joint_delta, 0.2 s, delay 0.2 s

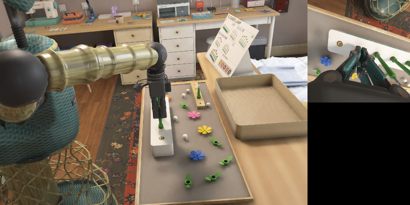R joints 139 50 49 124 115 75 -121, 588 -214 124, 0 0 -100, 0 100 0, 3. Torso joints 505. Base. Camera 615 -1110 673, -4 87 -49, 100 0 -9

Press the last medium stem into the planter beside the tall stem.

R499500499501499498500519 B500500500
